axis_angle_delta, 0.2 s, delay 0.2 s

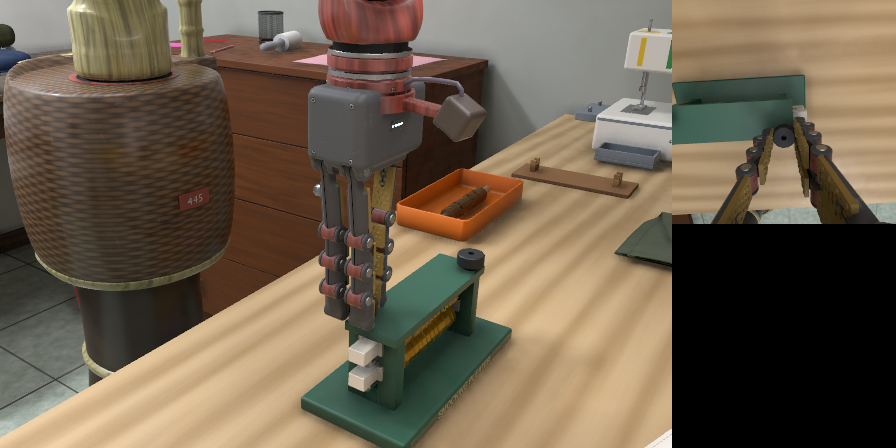R 747 -229 116, -1 0 -100, 8 -100 0, 25. Camera 1055 -620 383, -61 70 -38, 75 66 1

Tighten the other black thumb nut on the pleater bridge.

position: 0.0 0.1 -0.1; rotation: 0.02 0.03 1.00 3.9; gripper: 3.5
